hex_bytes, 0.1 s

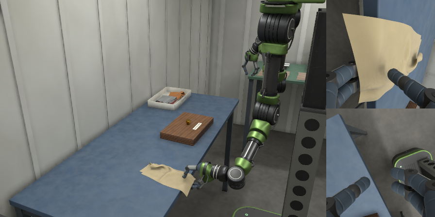R 587 561 2005, 1 100 -1, 74 -1 -67, 30, tips 0 -24 146, 12 23 147, -12 23 147. L 101 818 1150, -68 62 39, -54 -78 31, 23, tips 0 19 144, 12 -21 146, -12 -21 145. Base. Camera 1690, 0 38 93, 100 1 0

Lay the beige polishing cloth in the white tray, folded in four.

800800800800800800C2F8008008008008008008008008008038027FB800800800DCB8007BD7E98008317F48008307F3800800800
